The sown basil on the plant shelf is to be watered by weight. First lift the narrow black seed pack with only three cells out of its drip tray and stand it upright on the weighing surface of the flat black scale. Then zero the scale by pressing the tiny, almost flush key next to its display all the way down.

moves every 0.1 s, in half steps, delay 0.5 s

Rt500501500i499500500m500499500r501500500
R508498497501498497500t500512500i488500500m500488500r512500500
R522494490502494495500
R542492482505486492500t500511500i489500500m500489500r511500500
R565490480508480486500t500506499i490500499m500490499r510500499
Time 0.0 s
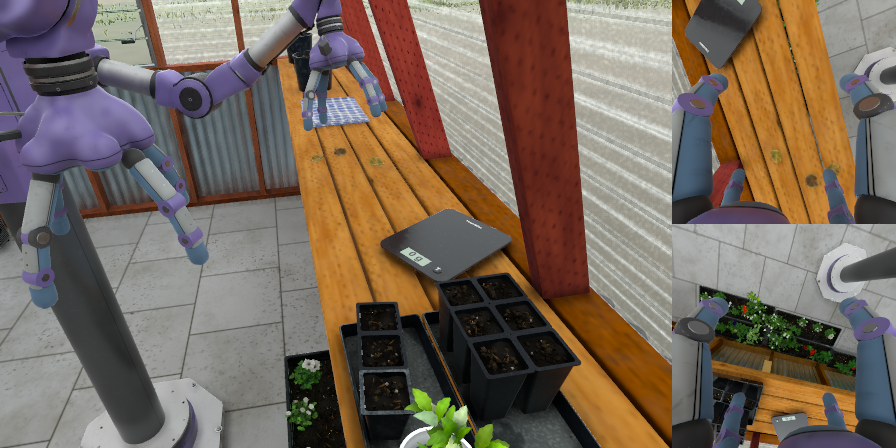C532 R434570361500600500535500594195t500390679i609500679m500609679r391500679 L506578502516595474418498443195t500610679i610500679m500390679r390500679

R584494484510476481500t500505500i489500500m500489500r511500500
R599498491511474479500t500505500i489500500m500489500r511500500
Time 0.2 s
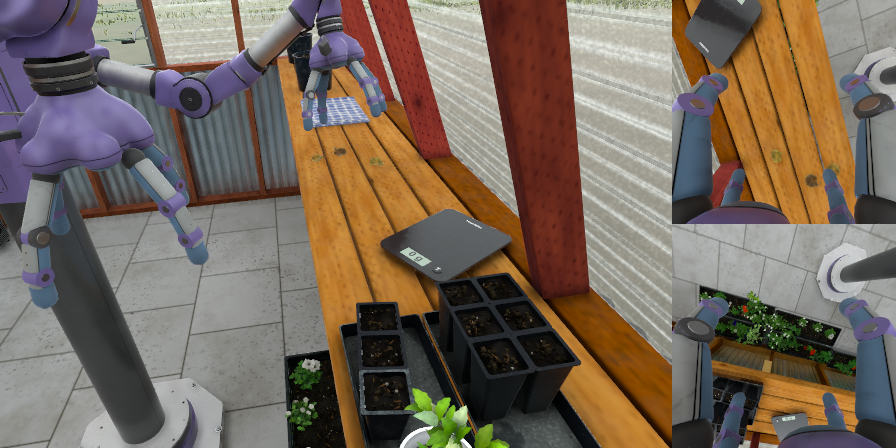C532 R434570361501600500535500594193t500393679i606500679m500606679r394500679 L506578502516595475418498443195t500610679i610500679m500390679r390500679

R606502497512474474500t500506500i488500500m500488500r512500500
R610506504511476472500t500508500i489500500m500489500r511500500
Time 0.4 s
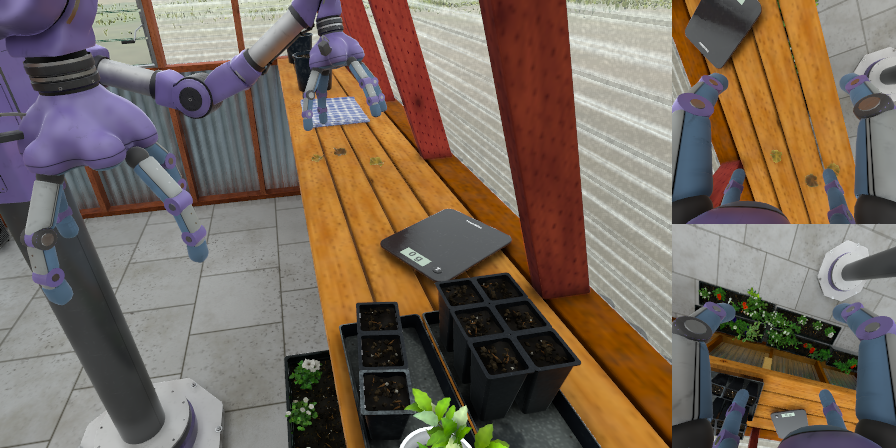C532 R438569360503600502531497595175t500402679i597500679m500597679r403500679 L506578502516595475418498443195t500610679i610500679m500390679r390500679

R607512507510478471500t500508500i489500500m500489500r511500500
R609516511510480471500t500509500i488500500m500488500r512500500
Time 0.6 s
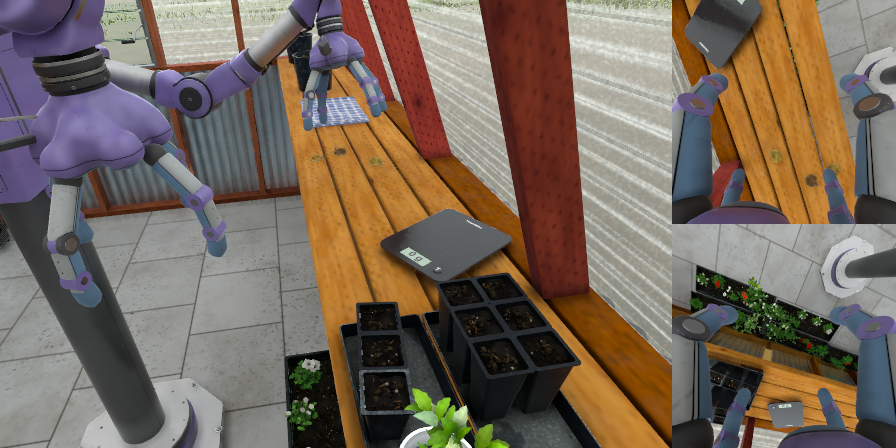C532 R446568358508599506522492597165t500406679i591500679m500591679r409500679 L506578502516595475418498443195t500610679i610500679m500390679r390500679

R607520512510482469500t500509500i488500500m500488500r512500500
R605522513511482466500t500509500i490500500m500490500r510500500
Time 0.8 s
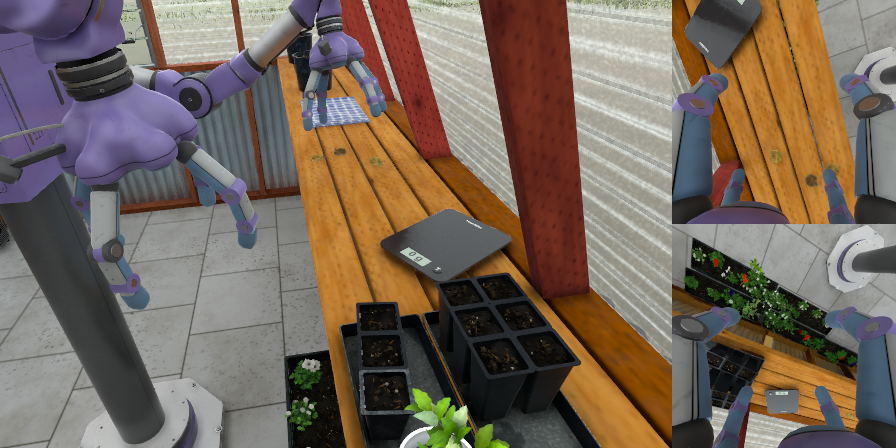C532 R458569358515598511512487598156t500409679i585500679m500585679r415500679 L506578502516595475418498443195t500610679i610500679m500390679r390500679

R602524516510484462500t500509500i495500500m500495500r505500500
R597526515507486461500t500509500i497500500m500497500r503500500
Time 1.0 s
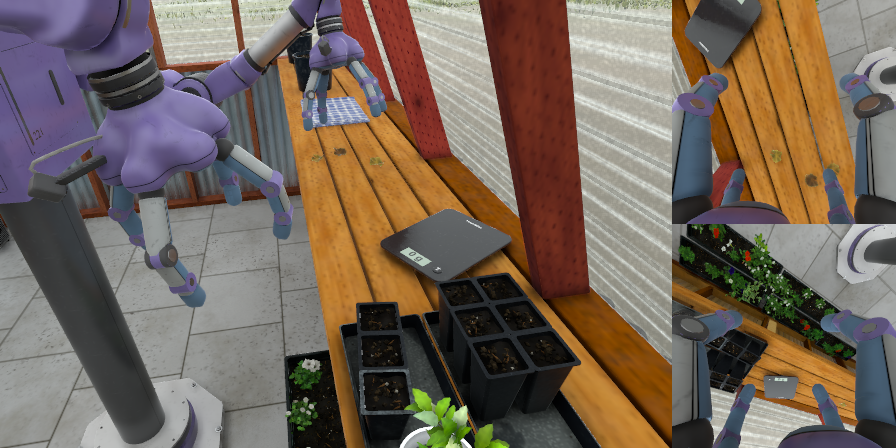C532 R469570359523596517502483598144t500414679i578500679m500578679r422500679 L506578502516595475418499443195t500610679i610500679m500390679r390500679

R589528516507488461500t500501500
R581530517504490460500t500507499i487500498m500487498r513500498
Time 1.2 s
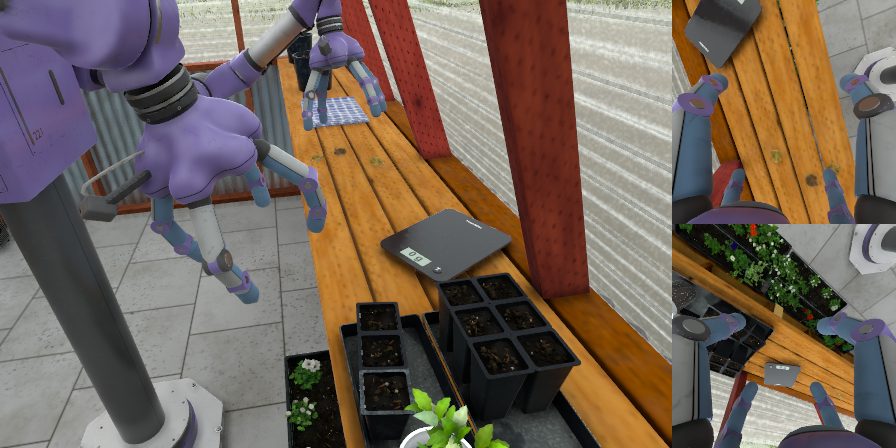C532 R480572360531593522493479598131t500420679i571500679m500571679r429500679 L506578502516595475418499442195t500610679i610500679m500390679r390500679

R569528513502496459500t500505500i499500500m500499500r501500500
R551524511499500462500t500505500
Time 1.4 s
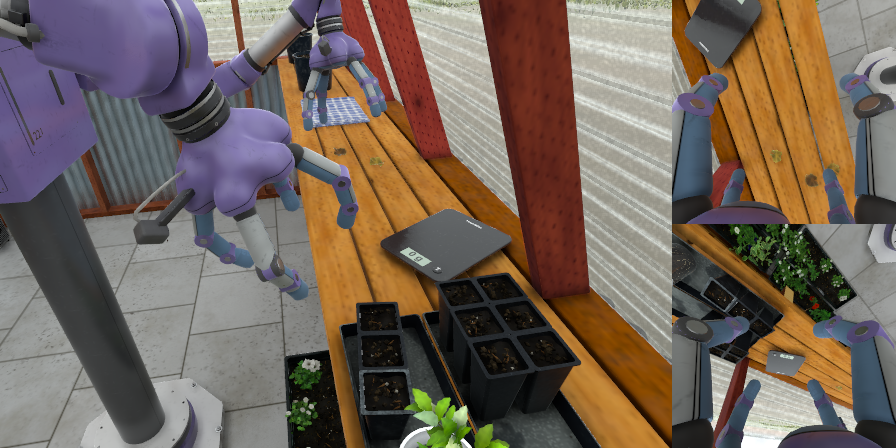C532 R491574362540587527484477596121t500425679i566500679m500566679r434500679 L506578502516595475418499442195t500610679i610500679m500390679r390500679

R538520510496504465500t500502501
R522514509490510467500t500501500m500503500r497500500
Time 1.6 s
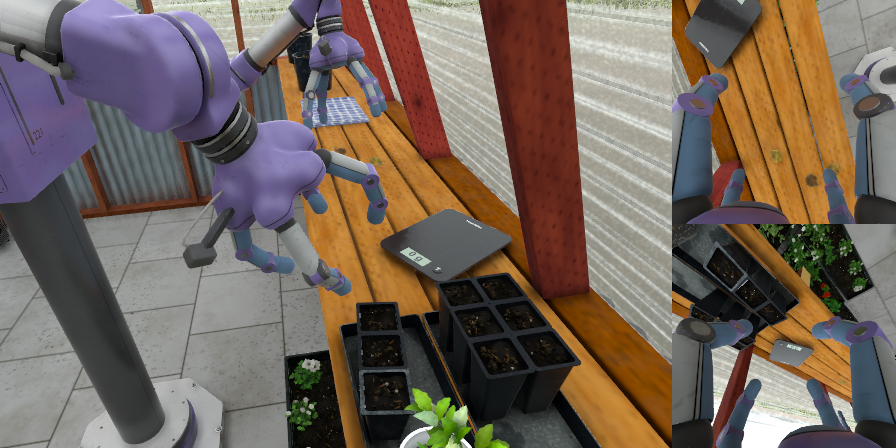C532 R499576364547583530478478595116t500429679i566500679m500566679r434500679 L506578502516595475418499443195t500610679i610500679m500390679r390500679

R507512506485516471500
R491508503481518477500i501500500
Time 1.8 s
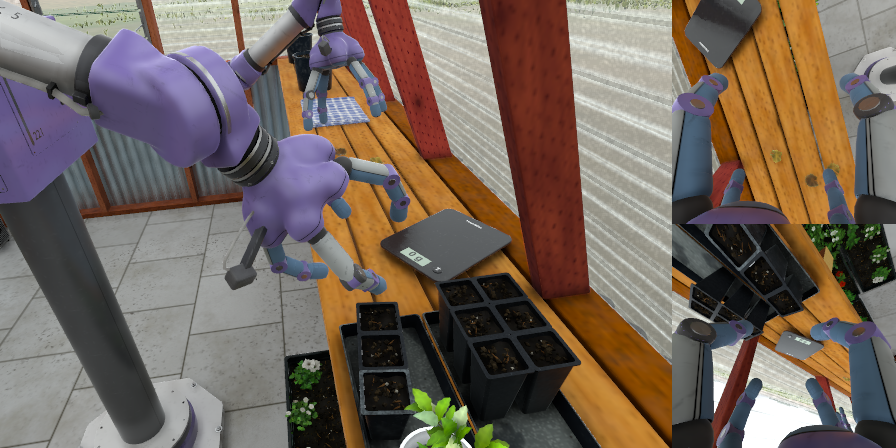C532 R509579366559573533471481594106t500433678i559500678m500559678r441500678 L507578502516595475418498443195t500610679i610500679m500390679r390500679

R481506501481520483500
R473502497480522486500
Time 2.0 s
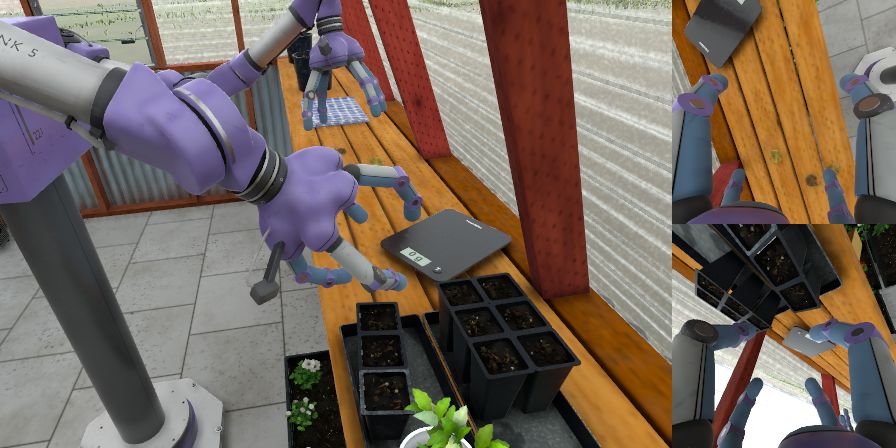C532 R514581367568566532470486594109t500434679i563500679m500563679r437500679 L506578502516595475418498443195t500610679i610500679m500390679r390500679

R462500489477524489500
R452496479475522496500
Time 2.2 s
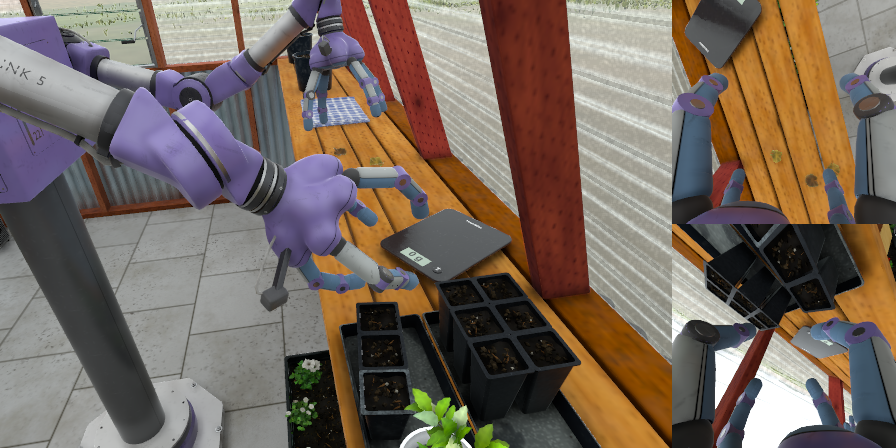C532 R515582367576560525474494596109t500435679i564500679m500564679r436500679 L506578502516595475418498443195t500610679i610500679m500390679r390500679

R449488472478518504500
R450482467482516509500
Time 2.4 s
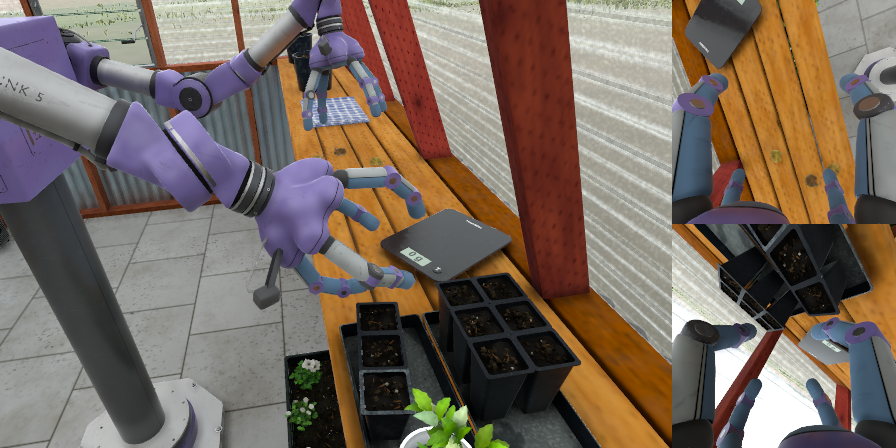C532 R514583367581557515481502598110t500435679i564500679m500564679r436500679 L507578502516595474418498443195t500610679i610500679m500390679r390500679

R448480464486512514500
R448476457489506517500
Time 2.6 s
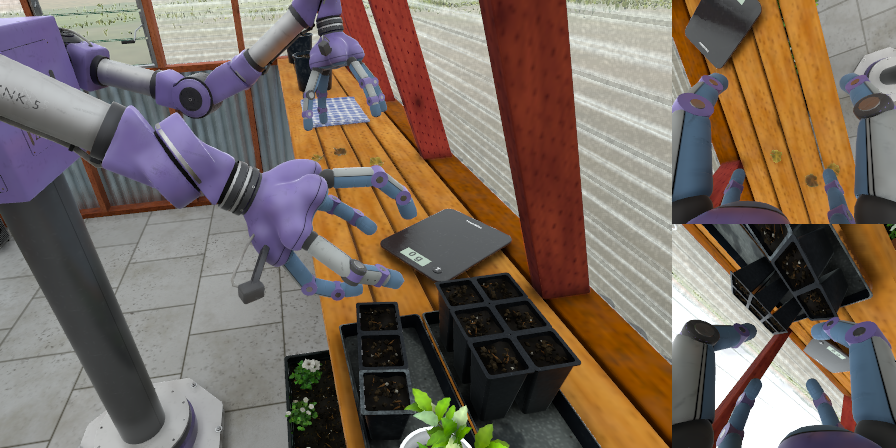C532 R510582366584554503489511599110t500435679i564500679m500564679r436500679 L506578502516595474418498443195t500610679i610500679m500390679r390500679

R451474454492500518500
R459478453496494518500
